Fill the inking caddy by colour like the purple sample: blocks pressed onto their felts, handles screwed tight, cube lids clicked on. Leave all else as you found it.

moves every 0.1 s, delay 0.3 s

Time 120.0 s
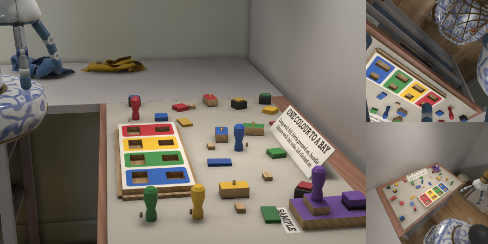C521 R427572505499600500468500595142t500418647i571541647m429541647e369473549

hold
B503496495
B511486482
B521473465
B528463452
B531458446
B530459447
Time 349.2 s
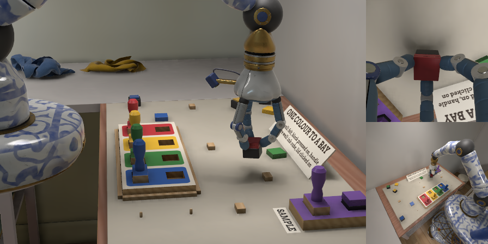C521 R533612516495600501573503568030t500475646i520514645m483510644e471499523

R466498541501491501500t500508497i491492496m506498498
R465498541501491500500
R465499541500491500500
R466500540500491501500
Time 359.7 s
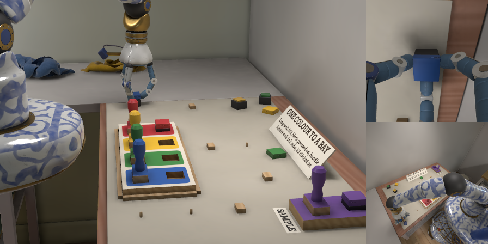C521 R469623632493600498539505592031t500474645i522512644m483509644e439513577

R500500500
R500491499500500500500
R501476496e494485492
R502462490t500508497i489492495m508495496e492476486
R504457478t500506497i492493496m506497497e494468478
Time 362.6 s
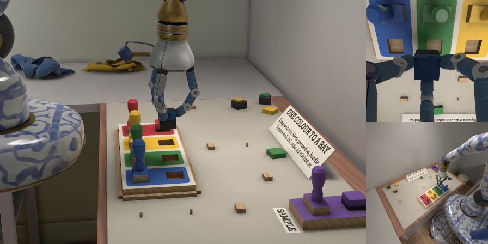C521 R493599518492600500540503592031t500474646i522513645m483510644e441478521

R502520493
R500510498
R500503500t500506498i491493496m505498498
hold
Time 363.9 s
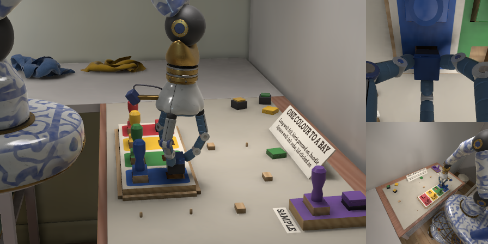C521 R496615504491600499541505591031t500474646i522513645m483510644e456486519

R500505500
R500505500
R500506500
R500506500
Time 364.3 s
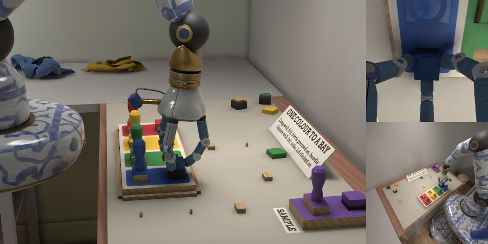C521 R496618504489599498541506591031t500474646i522513645m483510644e459487520

R500504500t500504499i494495498m504498499
Rt500501500i499499500m501500500
Rt500499500i501500500m499500500
Rt500499500i501501500m499501500
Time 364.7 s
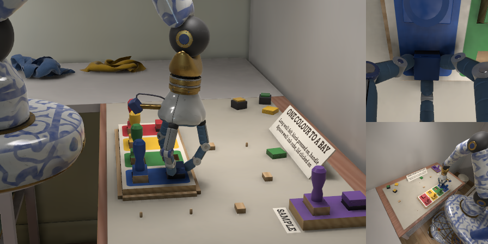C521 R496620504489599498541506591031t500474646i522513645m483510644e461489520

Rt500498500i501501500m498501500
Rt500498500i502501500m498502500
Rt500497500
Rt500499500m496502500
R500497500t500499500i501500500m495503501
R500490500500501500500i502501500m494503501
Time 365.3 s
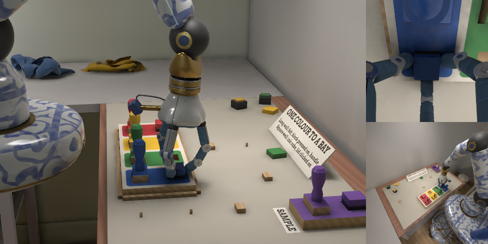C521 R496621504489599498541506591038t500471646i524515646m480512645e461489520

R503485502499506500500t500499500
R512483509498521499500m497502501
R522486515497536498500t500497500i503501501m496502501e499503521
R529490519497545498500e505510526
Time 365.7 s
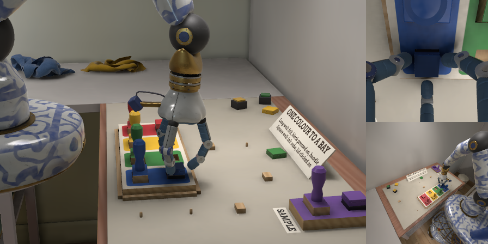C521 R496618504489599498543507590044t500469646i526515646m475514646e459488520

R532495521497549497500
R532498521497550497500
R532499521497552497500
R531500521498551497500
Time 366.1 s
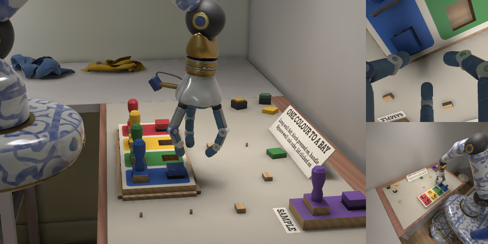C521 R506613510490599498583509556050t500467646i529516647m471516647e459489527

R531502521498551497500e511524526
R531503521498551498500e511526526
R532503522498551498500e512528523
R531504520499550497500e511528519
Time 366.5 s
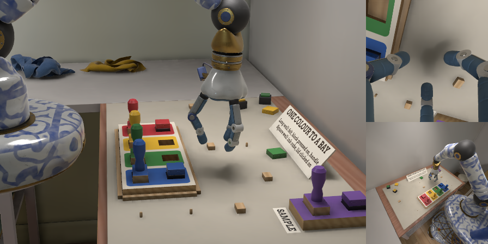C521 R520613519492600499598507483051t500466646i529517647m471517647e464497538

R531505520499551497500
R531506521499552498500
R531508520499550498500
R529509518500546498500
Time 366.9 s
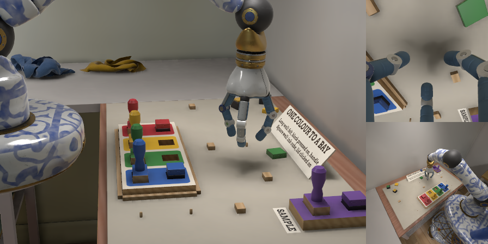C521 R534615527495600500560503420051t500466646i529517647m471517647e469509548

R525510516500540498500
R517510510500528498500
R510509506500517498500
R504504502501508499500
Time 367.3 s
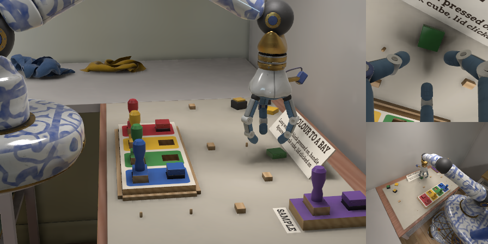C521 R547618535496600501494501400051t500466646i529517647m471517647e475523552

R501501500
hold
hold
hold
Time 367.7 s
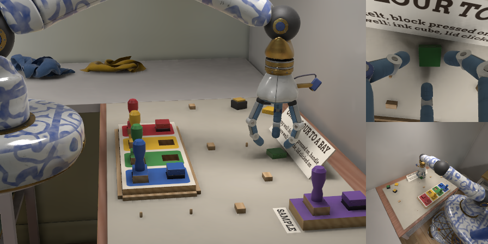C521 R551621538497600501472501404051t500466646i529517647m471517647e477529552

R500502499
R501506498
R501511498499500500500
R501513498t500502500i498499500m502499500
R500512499i496498499m504498499
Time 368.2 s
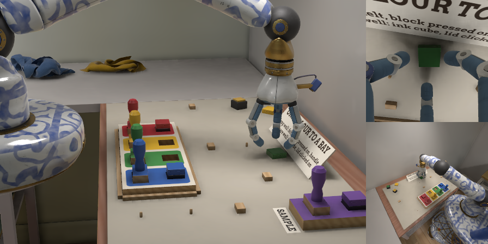C521 R551622537498600502473501404051t500466646i529517647m471517647e477529552

R500510499t500507498i490495497m509495497e501507502
R500505500t500501500i498499500m502499500e500505503
Ri502501501m498501501
R500500500
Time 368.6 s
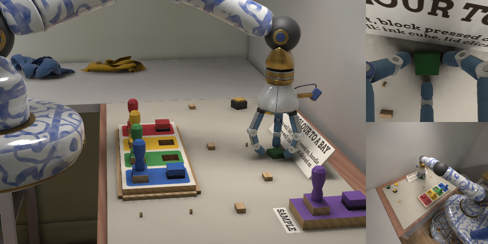C521 R551627537497600501472500404046t500468646i527515646m473515646e479532552

hold
Rt500502500i498499500m502499500
Rt500507500i493496500m508496500
Rt500511500i491495500m510494500
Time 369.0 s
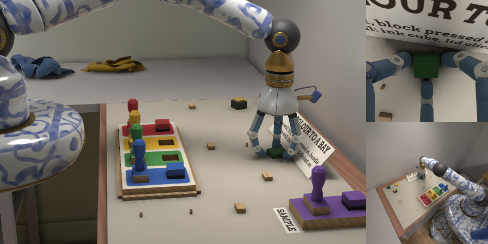C521 R551628537498600501472500404045t500469646i525515646m473515646e479533552

Rt500501500i497498499m502499499
Rt500503498i492495496m505497497
Rt500508495i485491492m509495494
Rt500512495i485490492m512493494
Rt500513495i486489493m512494495
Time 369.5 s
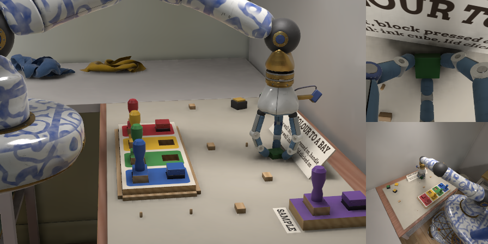C521 R551628537498600501472500404034t500474647i523514648m481511647e479533552

Rt500509497i492491496m506497498
hold
Rm505497498
R500499500i491491496
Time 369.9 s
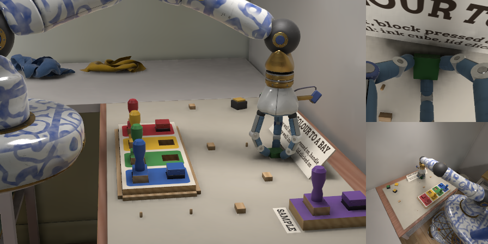C521 R551628537498600501472500404031t500474646i520514645m483510644e479533552

R500495500
R500489500
R499481499
R499473499
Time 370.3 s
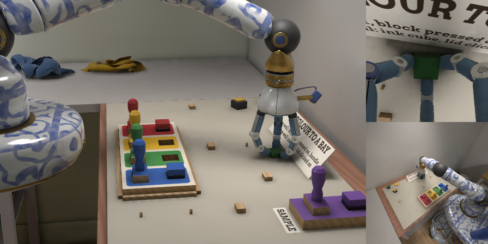C521 R551628537498600501472500404031t500474646i521513646m483510644e479533552

R499471500i491490496
R500471500
R499478500500500500500
R499485500
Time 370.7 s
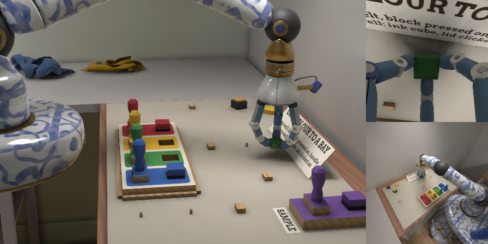C521 R551621536498600501472500404031t500474646i521513646m483510644e477528552

R500493500
hold
R500500500i491489495
hold
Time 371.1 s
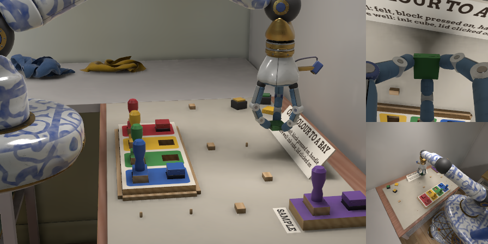C521 R551611537498600501472500404031t500474646i521513646m483510644e475523552

hold
B501505500
B502514500
B504524500
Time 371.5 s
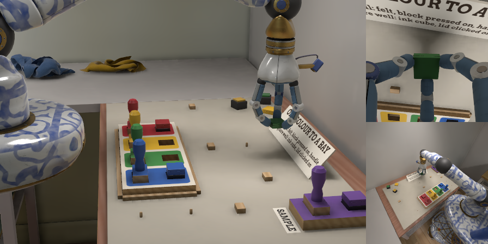C521 R551611537498600501473500404031t500474646i522513646m483510644e475523552

Rm504496498 B505533501
B507541501
B508547501
B509552500
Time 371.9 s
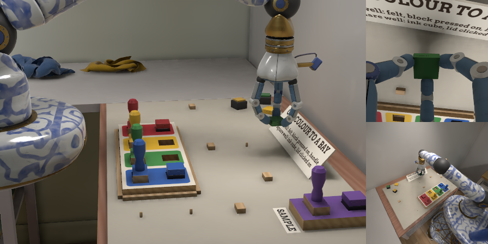C521 R551611542498600501473500404031t500474646i522512646m483510644e476523557

B509555500
B509557501
Ri491489495m503497499 B509557501
B509555501
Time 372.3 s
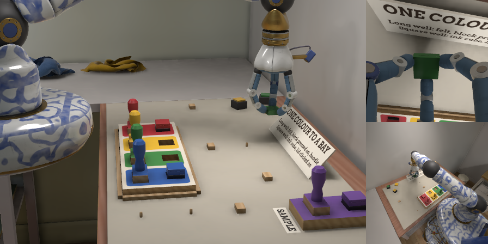C521 R553611562498600501473500404031t500474646i522512646m483510644e477523577

B509551501
B508545501
B507539500
B505531500
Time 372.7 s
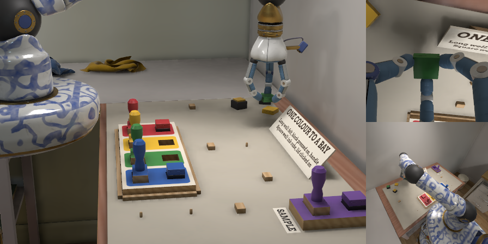C521 R554611587498600501473500404032t500474646i522512646m482510645e478523601

B503521500
B502511500
R500499498
hold
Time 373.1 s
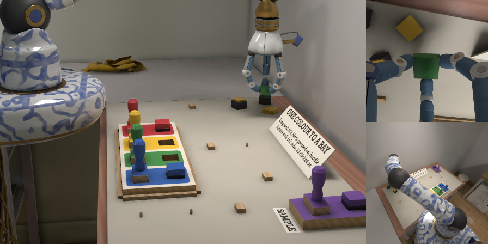C521 R555611604498600501473500404032t500474646i522512646m482510645e480523619

hold
hold
hold
R501495503500495500500
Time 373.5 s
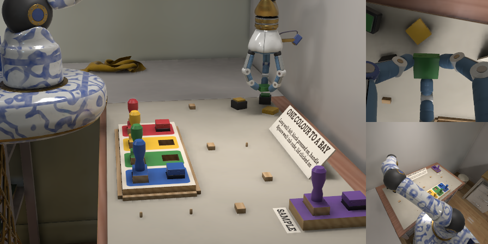C521 R556611607498600501473500404032t500474646i522512646m482510645e480523621

R502492509501489500500t500511497m503497499
R503493519501478500500
R505497529502466499500
R507502536502457499500t500511495i490488494m504496498
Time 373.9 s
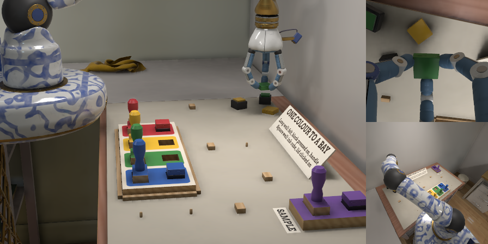C521 R556609608498600501478500402032t500474646i522512646m482510645e480523621

R508507539502453499500t500513495i489487494m505495497
R508512538502455498500t500514494i487486492m507494496
R507515533503461498500i487485492m508494496
R504515523502472498500m507494496
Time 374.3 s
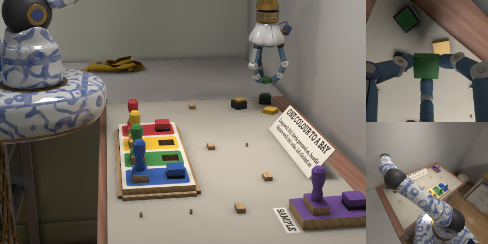C521 R559609621498600503530503405031t500474646i522512646m482510645e480524621

R503513513501484499500t500513495e503513502
R501507506t500511495i489487493m504497498e501508502
R500503502501498500500t500509497i491489495m501498500e500503501
Rt500510496i491490495
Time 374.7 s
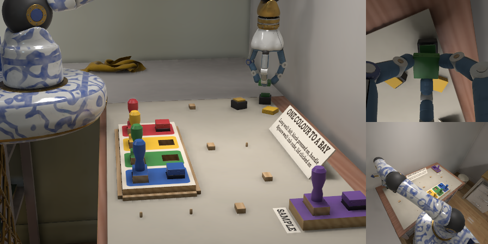C521 R561615633499600505572505431031t500474646i522512646m483509644e483530620

R500499499t500512496
hold
hold
hold
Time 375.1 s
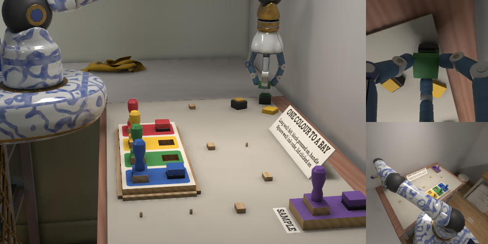C521 R561616634498600506574505433032t500473646i522512646m482509645e484533621

R500499499
hold
hold
hold
R500502500499500500500
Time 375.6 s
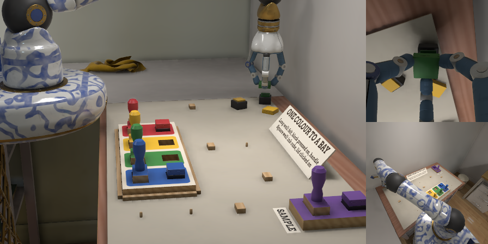C521 R562616634498600506574505433032t500474646i522512646m482509645e484532621

R501505499499499501500
R501509499499499501500
R502511499499499500500
R501511500499499500500
R500508500
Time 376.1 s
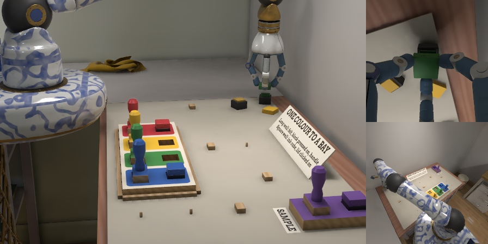C521 R562618633497600505575505434032t500474646i522512646m482509645e484534621

R500507500
R500506500
R500506500
R500507500t500512495i491489495m503497498
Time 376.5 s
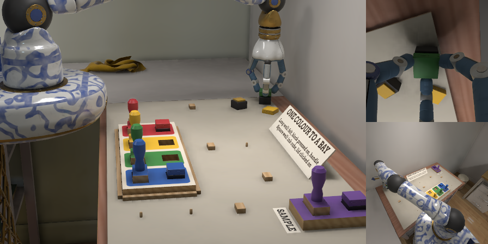C521 R562622633497600504575505434032t500474646i522512646m482509645e485537620

R500509500t500513494i489488494m505496497
R500510500t500513495i488487493m506495497
Ri487486493m506495497
R500508500i484491493m510495495
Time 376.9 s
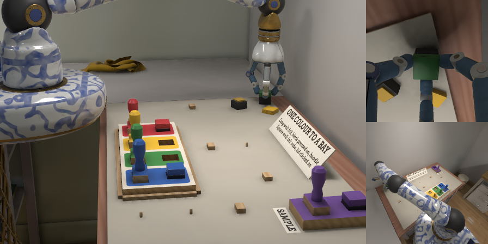C521 R562623633498600504575504434031t500474646i522512646m483509645e486538620

hold
hold
R500503500
R500496500
R500487500
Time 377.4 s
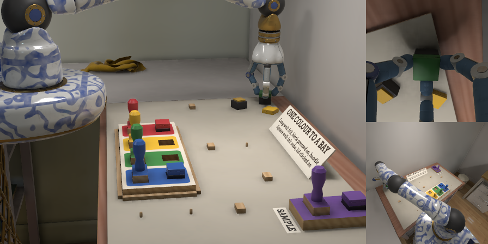C521 R562624633498600504575505434030t500474645i520513645m483509644e486538620

R499478500
R499478500t500508498i491491496m506497498
R500484500
R500492499t500508497
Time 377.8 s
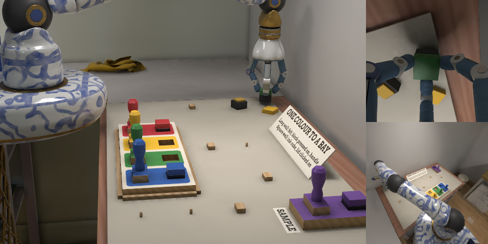C521 R562620633497600504575505434030t500474646i520514646m483509644e485537620

Ri490491495
hold
hold
hold
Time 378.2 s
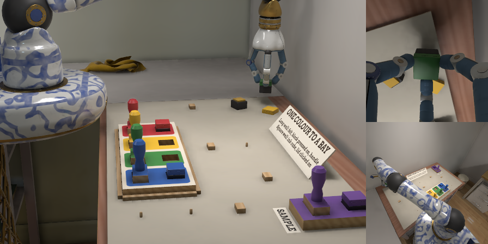C521 R562615633497600504575505434031t500474646i521513646m483509644e485533620

B497500500
B494499499
R499499500 B492499498
B491499498
B492499499
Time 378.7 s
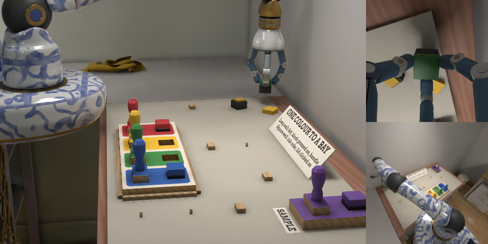C521 R562615633497600504575505434031t500474646i521513646m483509644e484533620

Ri490490495 B494499500
hold
hold
hold
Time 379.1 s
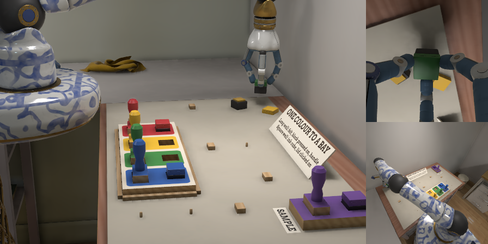C521 R558614631497600504575505434031t500474646i521513646m483509644e481533619

hold
R499499499
R498494496500498500500
R495489491500495500500
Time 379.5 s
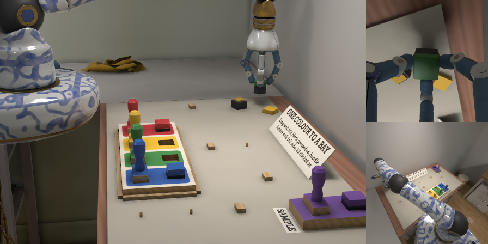C521 R558615631497600504575505434031t500474646i521513646m483509644e480533618

R488486478500489500500
R481486466500483500500
R476489457500479499500t500510497i490490495
R472492452500476500500t500511496i488489494m508496496
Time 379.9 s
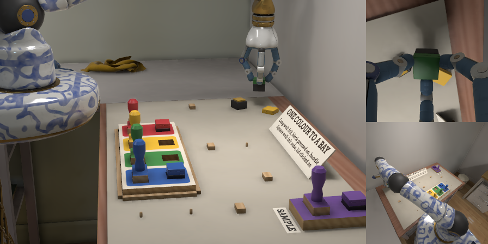C521 R556612629497600504579504438031t500474646i521513646m483509644e479530618

R471495450499475500500t500512495i486488492m510495495
R472497449499474500500t500513495i485487492m510494495
R471498449499474500500e489473480
R471499449499474500500e490476479
